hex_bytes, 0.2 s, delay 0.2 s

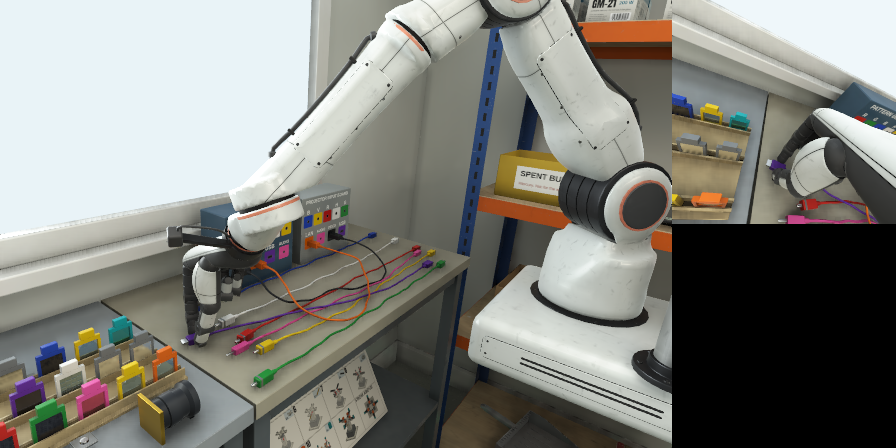R -209 406 657, -13 99 -8, -55 -1 83, 1, tips 21 51 176, 23 83 178, 9 64 89, -15 61 80, -31 60 72. Base. Camera 427, 2 30 95, 100 -6 0

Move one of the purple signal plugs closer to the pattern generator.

800800800800800800F177FF7CC8048028328058008008008117FA8057E780A7FA800800800
